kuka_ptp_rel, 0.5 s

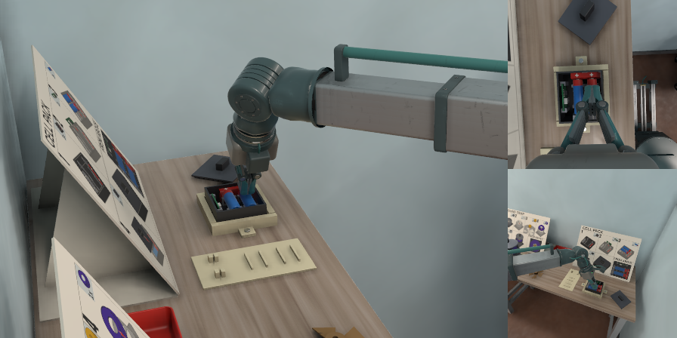R joints -46 88 151 151 -21 -70 -130, 687 544 49, 46 0 -89, 0 -100 0, 0. Torso joints 565. Camera -501 826 662, 88 -22 -43, -26 -97 -4

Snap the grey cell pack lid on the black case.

PTP_REL {A1 2.66, A2 1.56, A3 52.5, A4 52.4, A5 -5.21, A6 -9.62, A7 18.74}
GRIP(0.1)
